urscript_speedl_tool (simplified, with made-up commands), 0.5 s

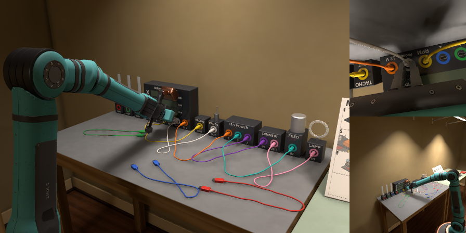R -18 516 1383, 50 55 67, -80 0 60, 11. Camera 561, -1 34 94, 100 3 0

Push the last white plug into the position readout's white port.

speedl(in_tool([0.008, -0.001, -0.009, 0.00, 0.00, 0.01]), a=5)
rq_move(254)
